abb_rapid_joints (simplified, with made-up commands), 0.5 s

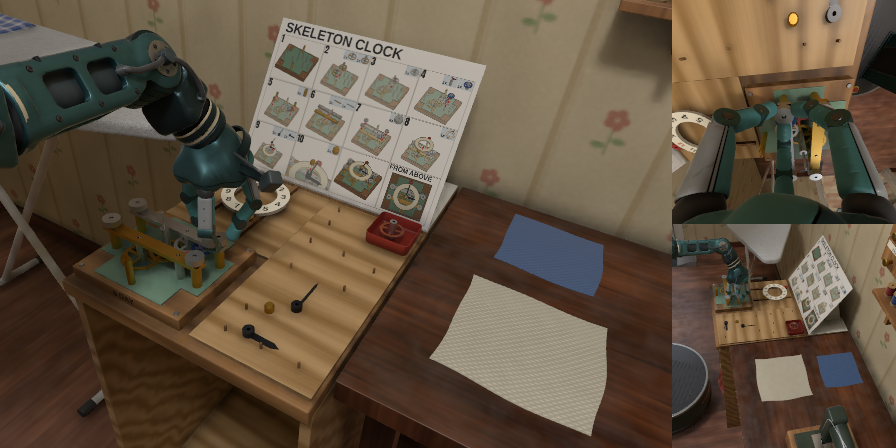R joints -30 4 81 -31 -58 -127, 425 143 840, 0 0 -100, -97 23 0, 19, tips 0 -19 153, 16 9 153, -15 9 152. Torso joints 831. Base. Camera 169 -356 1263, 56 59 -58, 76 -64 9
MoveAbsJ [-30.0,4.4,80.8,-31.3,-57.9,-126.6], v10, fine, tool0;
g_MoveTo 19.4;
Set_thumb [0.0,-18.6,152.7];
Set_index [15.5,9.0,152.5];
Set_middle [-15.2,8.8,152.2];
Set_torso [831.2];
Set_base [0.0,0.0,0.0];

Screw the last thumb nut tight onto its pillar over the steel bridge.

MoveAbsJ [-32.9,17.9,62.0,-37.8,-93.5,-69.4], v200, fine, tool0;
g_MoveTo 3.7;
Set_thumb [0.0,-8.1,147.7];
Set_index [1.4,0.9,145.4];
Set_middle [-2.6,1.7,145.2];
Set_base [-0.1,0.0,0.0];
